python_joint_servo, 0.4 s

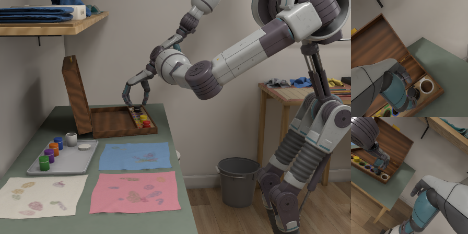R joints 11 124 -31 123 35 -9 81, 519 -528 209, -1 0 -100, 100 9 -1, 62, tips 21 2 153, 21 114 155, 8 55 93. L joints 76 -1 -77 82 17 -88 77, 701 -272 71, 1 0 -100, -100 -3 -1, 47, tips 21 -24 153, 30 -92 155, 6 -91 154. Torso joints 497. Base. Camera 712 1601 553, -10 -95 -29, -99 11 0
right.servo_j([0.190, 2.169, -0.548, 2.142, 0.605, -0.148, 1.411])
right.gripper.move(0.062)
right.move_thumb(0.021, 0.002, 0.153)
right.move_index(0.021, 0.114, 0.155)
right.move_middle(0.008, 0.055, 0.093)
left.servo_j([1.330, -0.020, -1.339, 1.426, 0.295, -1.541, 1.341])
left.gripper.move(0.047)
left.move_thumb(0.021, -0.024, 0.153)
left.move_index(0.030, -0.092, 0.155)
left.move_middle(0.006, -0.091, 0.154)
torso.move(0.497)
base.move(0.000, 0.000, 0.000)

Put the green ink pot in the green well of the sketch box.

right.servo_j([0.189, 2.171, -0.545, 2.144, 0.606, -0.151, 1.412])
right.move_thumb(0.021, 0.001, 0.153)
left.servo_j([1.363, 0.086, -1.295, 1.546, 0.359, -1.578, 1.297])
